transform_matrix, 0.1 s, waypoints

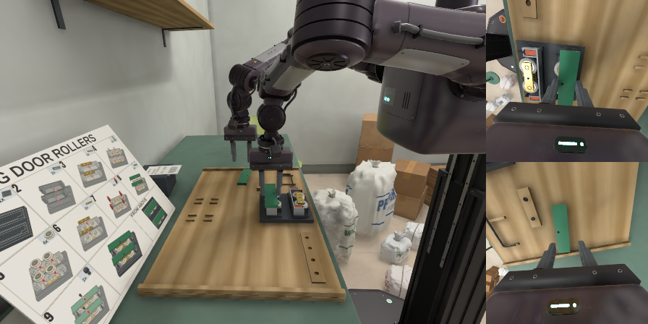R 531 -230 902, 0 0 -100, 99 -12 0, 44. L 434 -1 891, 0 1 -100, 100 0 0, 34. Base. Camera 459 624 1221, 7 -93 -36, -100 -7 -4
right matrix: 0.116 0.993 -0.002 0.531 0.993 -0.116 -0.003 -0.230 -0.003 -0.002 -1.000 0.902; gripper: 0.044
left matrix: -0.004 1.000 0.000 0.434 1.000 0.004 0.006 -0.001 0.006 0.000 -1.000 0.891; gripper: 0.034
base: 0.000 0.000 0.000

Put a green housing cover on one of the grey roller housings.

right matrix: 0.122 0.993 -0.003 0.531 0.993 -0.122 0.002 -0.230 0.001 -0.003 -1.000 0.902
left matrix: 0.002 1.000 -0.002 0.434 1.000 -0.002 0.005 -0.002 0.005 -0.002 -1.000 0.886; gripper: 0.000
